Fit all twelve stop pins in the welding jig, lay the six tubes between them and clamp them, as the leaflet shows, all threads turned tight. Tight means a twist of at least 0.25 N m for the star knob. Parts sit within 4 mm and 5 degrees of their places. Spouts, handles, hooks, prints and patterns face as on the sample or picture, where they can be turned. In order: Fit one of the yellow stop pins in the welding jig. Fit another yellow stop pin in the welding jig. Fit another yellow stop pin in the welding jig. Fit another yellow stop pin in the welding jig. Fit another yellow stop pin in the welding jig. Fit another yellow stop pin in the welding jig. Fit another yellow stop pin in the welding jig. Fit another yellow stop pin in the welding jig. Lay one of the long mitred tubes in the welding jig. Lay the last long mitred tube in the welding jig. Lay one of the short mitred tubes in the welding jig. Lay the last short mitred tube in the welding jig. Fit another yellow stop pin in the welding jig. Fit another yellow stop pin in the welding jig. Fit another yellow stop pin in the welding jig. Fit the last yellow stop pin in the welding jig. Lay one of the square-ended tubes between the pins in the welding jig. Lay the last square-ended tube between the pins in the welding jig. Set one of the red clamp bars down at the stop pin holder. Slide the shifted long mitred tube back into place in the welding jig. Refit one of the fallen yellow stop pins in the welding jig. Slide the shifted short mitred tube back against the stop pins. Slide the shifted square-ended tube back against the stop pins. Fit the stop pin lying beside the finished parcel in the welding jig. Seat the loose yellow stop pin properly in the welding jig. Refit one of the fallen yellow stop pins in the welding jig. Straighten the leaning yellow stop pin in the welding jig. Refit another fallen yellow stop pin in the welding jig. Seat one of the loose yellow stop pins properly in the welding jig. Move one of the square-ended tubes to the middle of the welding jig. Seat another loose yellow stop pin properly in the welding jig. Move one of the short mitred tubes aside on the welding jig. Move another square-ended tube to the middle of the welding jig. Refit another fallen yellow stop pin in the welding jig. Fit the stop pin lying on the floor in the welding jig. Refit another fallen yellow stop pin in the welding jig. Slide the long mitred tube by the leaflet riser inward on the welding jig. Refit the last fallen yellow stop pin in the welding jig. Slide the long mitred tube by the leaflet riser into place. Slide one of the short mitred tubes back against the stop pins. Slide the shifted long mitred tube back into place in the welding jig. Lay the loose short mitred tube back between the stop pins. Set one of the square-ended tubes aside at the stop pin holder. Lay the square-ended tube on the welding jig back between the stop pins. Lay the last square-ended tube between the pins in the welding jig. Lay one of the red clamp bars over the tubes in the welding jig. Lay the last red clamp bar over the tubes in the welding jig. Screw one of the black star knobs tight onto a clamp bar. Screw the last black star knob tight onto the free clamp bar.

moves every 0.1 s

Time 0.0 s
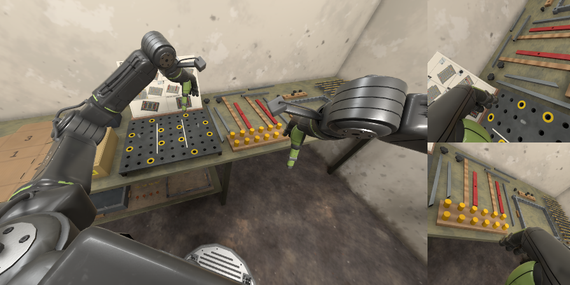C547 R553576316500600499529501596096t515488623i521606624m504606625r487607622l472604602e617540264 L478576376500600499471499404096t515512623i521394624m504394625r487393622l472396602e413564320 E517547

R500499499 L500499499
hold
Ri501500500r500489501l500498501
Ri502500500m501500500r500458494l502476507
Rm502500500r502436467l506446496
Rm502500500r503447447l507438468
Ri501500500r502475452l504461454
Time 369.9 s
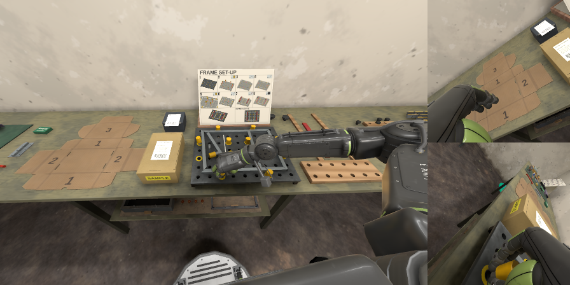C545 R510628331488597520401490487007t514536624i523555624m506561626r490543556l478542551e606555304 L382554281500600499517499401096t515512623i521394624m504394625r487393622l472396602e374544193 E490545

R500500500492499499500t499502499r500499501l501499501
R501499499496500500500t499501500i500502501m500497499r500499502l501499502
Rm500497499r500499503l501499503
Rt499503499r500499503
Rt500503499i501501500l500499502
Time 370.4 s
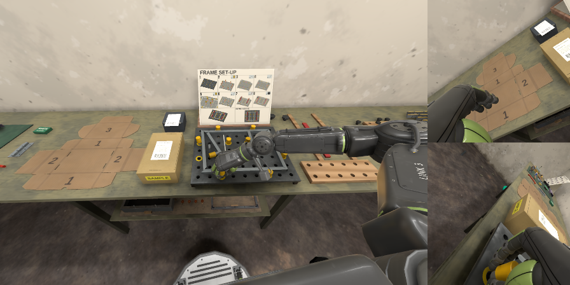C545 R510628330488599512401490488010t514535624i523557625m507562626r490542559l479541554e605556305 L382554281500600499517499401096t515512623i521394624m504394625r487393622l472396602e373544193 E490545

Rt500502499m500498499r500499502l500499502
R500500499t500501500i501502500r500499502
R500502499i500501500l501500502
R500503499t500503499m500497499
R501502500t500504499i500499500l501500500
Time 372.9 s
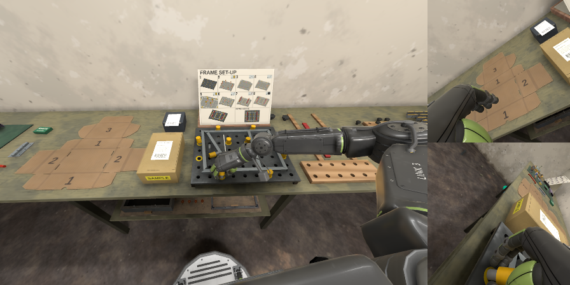C545 R509629331488598513401490488021t514530624i524564625m507567626r490540562l479540556e604557305 L382554281500600499517499401096t515512623i521394624m504394625r487393622l472396602e374544193 E490545

Rt501487501r500500502l500500502
Rt502487501
Rt502489501m499501500r500500502l500500502
R502501499499499500500r500500502
R502499500497499499500
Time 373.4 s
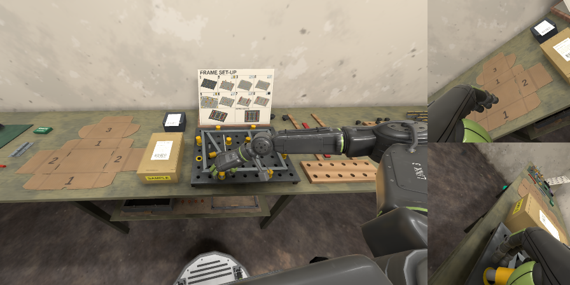C545 R509629331488599512401490487036t515520624i524570625m506571626r490540565l478540558e604557305 L382554281500600499517499401096t515512623i521394624m504394625r487393622l472396602e374544193 E490545

R502497501494500499500t501495500l501500501e496499503
R501495503489500499500t501498500
R500493504485499498500t500504500
R499494505482498497500t499507500l500499501
R499494506482499497500t499507500
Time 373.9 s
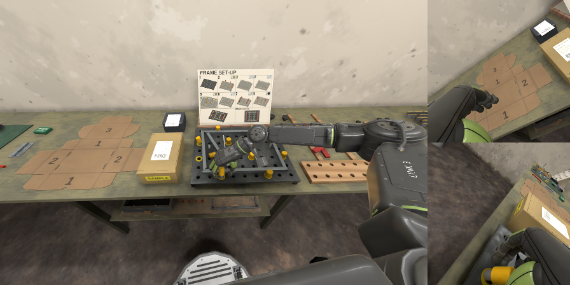C545 R510627331491599494401491488039t516517625i524570625m506571626r490540566l479540559e600558308 L382554281500600499517499401096t515512623i521394624m504394625r487393622l472396602e374544193 E490545

R500495506482499497500
R500495506482499497500e480505512
R500496507482499498500e477505513
R500497507484499498500
R500497505488499498500
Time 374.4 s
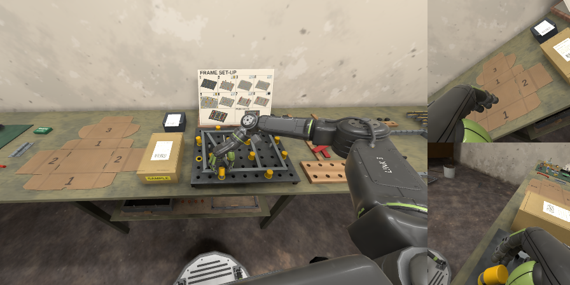C545 R509625334496592461401491489033t515522625i524570625m506571626r490540566l479539560e589562314 L382554281500600499517499401096t515512623i521394624m504394625r487393622l472396602e374543193 E490545

R501498502492499498500
R501498500
hold
hold
hold
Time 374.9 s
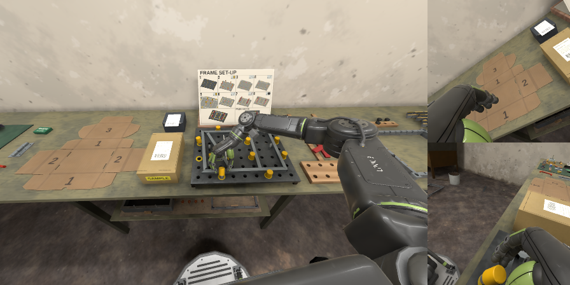C545 R509624334499588452401492489033t515522625i524570625m506571626r490540566l479539560e586563316 L382554281500600499517499401096t515512623i521394624m504394625r487393622l472396602e374544193 E490545

hold
hold
R502500499
hold
hold
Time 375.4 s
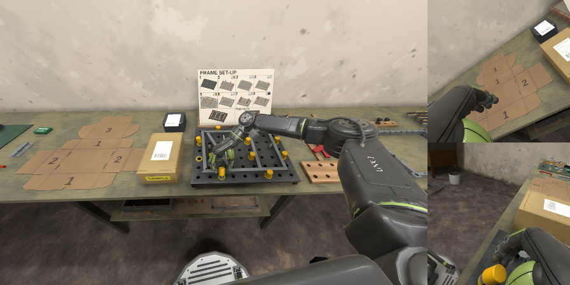C545 R509624334499588453401493489033t515522625i524570625m506571626r490540566l479539560e587563315 L382554281500600499517499401096t515512623i521394624m504394625r487393622l472396602e374544193 E490545

hold
Rt500508500i500494501m500492500
Rt500512500i500489501m500488500
Rt500504499i500497500m500497499
Rt500507498i499498498m500497498r500500499l500500499
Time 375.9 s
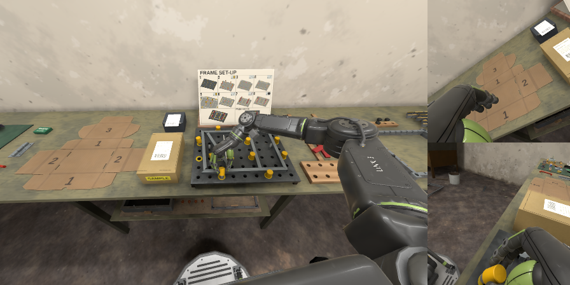C545 R509624334499588453401493489020t515529625i524563626m506564626r490540566l479539560e587563315 L382554281500600499517499401096t515512623i521394624m504394625r487393622l472396602e374544193 E490545

Rt501512496i499497498m500495497r500500497l501500497
Rt501515495i499494498m500493497
Rt501514496m500493497r500500497
R501497499503500500500i499494498m500492497r500500497l501500497
R501495498507499500500i499493498
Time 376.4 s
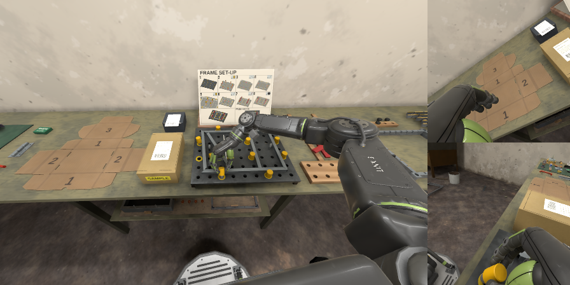C545 R509624334499589454401493488018t515532624i523564625m506565625r490540562l479539557e587562315 L382554281500600499517499401096t515512623i521394624m504394625r487393622l472396602e374544193 E490545

R501492496512498501500r500500497
R501492495515498500500t501514496r500500497l500500498
R501493494517498500500l500500498e514483494
R501495493518498500500r499501498
R501496492518497501500r499501498l500501498
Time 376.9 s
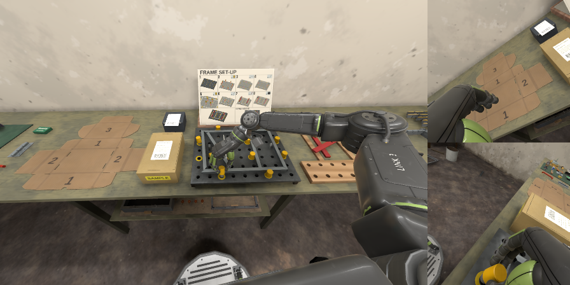C545 R509621333501598480401497483017t515531624i524563625m506564625r491540558l479539553e594555312 L382554281500600499517499401096t515512623i521394624m504394625r487393622l472396602e374544193 E490545

R500496493517497501500
R501498494512498501500
R501498496507499501500r500501499l500501499
hold
R501499499501500500500
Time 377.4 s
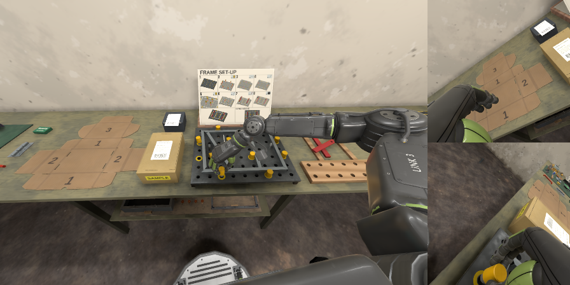C545 R509621331500600499402499480017t515531624i524563625m506564625r490541556l478541551e598552310 L382554281500600499517499401096t515512623i521394624m504394625r487393622l472396602e373544193 E490545

Rr500502499l500501500
hold
hold
R502499499502500501500
R502500498503500502500
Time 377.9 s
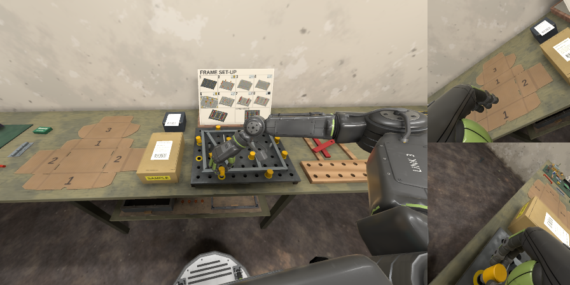C545 R509621332499600500402499480017t515531624i524563625m506564625r490543556l478541551e598552309 L382554281500600499517499401096t515512623i521394624m504394625r487393622l472396602e374544193 E490545

R503501498504500503500
R503503498504500503500
R502504498
R501505499
R501505500
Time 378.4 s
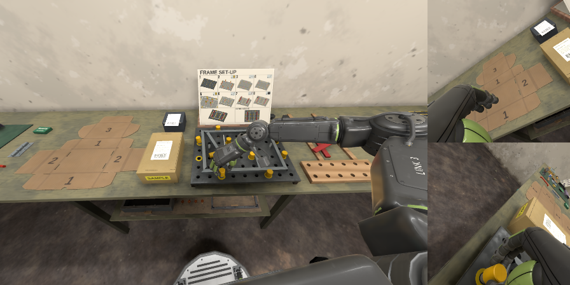C545 R510623331496600505402497480017t515531624i524563625m506564625r490543556l478541551e600553308 L382554281500600499517499401096t515512623i521394624m504394625r487393622l472396602e373544193 E490545

R501504499
R501502499
hold
hold
hold
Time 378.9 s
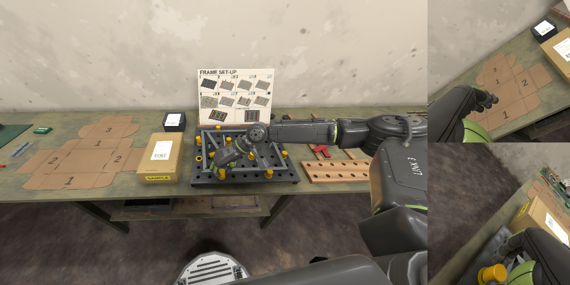C545 R510625331496600505402497480017t515531624i524563625m506564625r490543556l478541551e600554308 L382554281500600499517499401096t515512623i521394624m504394625r487393622l472396602e373544193 E490545

hold
R501501499
R501504499
R501505500
R501505500e497500502
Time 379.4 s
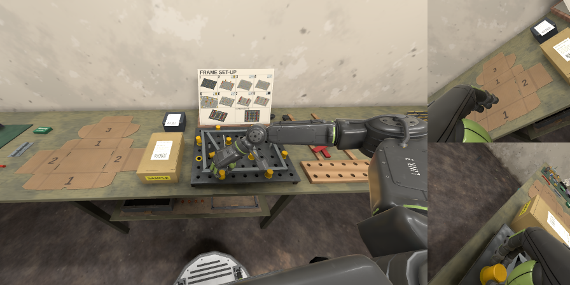C545 R510627331496600505402497480017t515531624i524563625m506564625r490543556l478541551e600555308 L382554281500600499517499401096t515512623i521394624m504394625r487393622l472396602e373544193 E490545

hold
hold
hold
R501500499t500507498i500497499m500496499
Rt501500500i500499500m500499500
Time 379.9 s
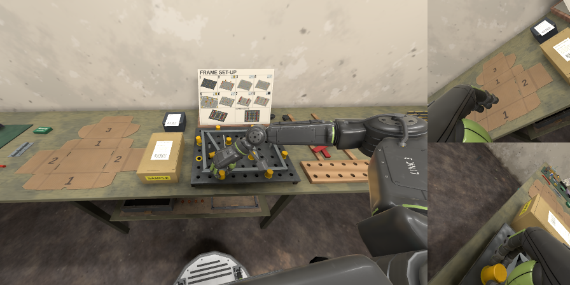C545 R510627331496600505402497480018t515531624i524563625m506565625r490543556l478541551e600555309 L382554281500600499517499401096t515512623i521394624m504394625r487393622l472396602e374544193 E490545

Rt500498500i500502500m500502500
Rt500496500i500505500m500504500
Rt500493500i500508500m500507500r500499502l500499501
Rt500493500m500507500r500497503l500499504
Rm500504500r500498506l500499503
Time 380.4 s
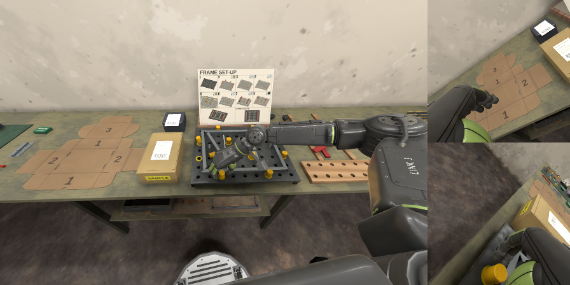C545 R510628331496600505402497480033t515523624i524571625m506572625r490541558l478540553e600555309 L382554281500600499517499401096t515512623i521394624m504394625r487393622l472396602e374544193 E490545

Rm500501500r500499504l501499505
R501495499r500500503
R501487499r500500502l500500503
R502478501500502500500r500500502l500500502
R503472504500506499500r500500502l500500502
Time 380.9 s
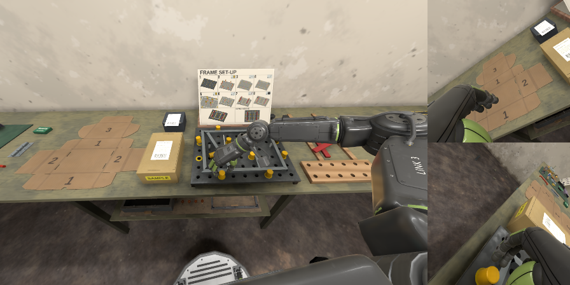C545 R510621332496600505402497482035t515522624i524572625m506572625r490541563l478540558e601553308 L382554281500600499517499401096t515512623i521394624m504394625r487393622l472396602e374544193 E490545

R504475507499511499500r500500502
R505485511499515498500r500500502e501485498
R505495513498517498500r500500502l501499501e500486499
R505498513498518498500
R506499513498519498500
